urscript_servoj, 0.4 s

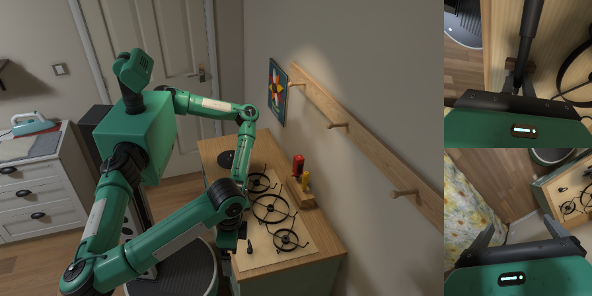R joints 106 78 -82 106 -80 112 -150, 477 -485 472, 0 -1 -100, 0 100 -1, 110. L joints 75 11 -117 100 69 -65 28, 431 -21 23, -1 0 -100, 93 36 0, 18. Torso joints 750. Base. Camera 565 -951 1195, -15 77 -62, 99 15 -6
servoj([1.8567, 1.3636, -1.4325, 1.8553, -1.3974, 1.9540, -2.6153]) # right
rq_move(0) # right
servoj([1.3084, 0.1979, -2.0371, 1.7390, 1.1989, -1.1274, 0.4863]) # left
rq_move(214) # left
set_torso([0.750])
set_base([0.000, 0.000, 0.0000])

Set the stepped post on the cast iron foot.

servoj([1.3135, 0.2019, -2.0333, 1.7450, 1.2047, -1.1326, 0.4854]) # left
rq_move(220) # left
set_base([0.000, 0.000, 0.0002])
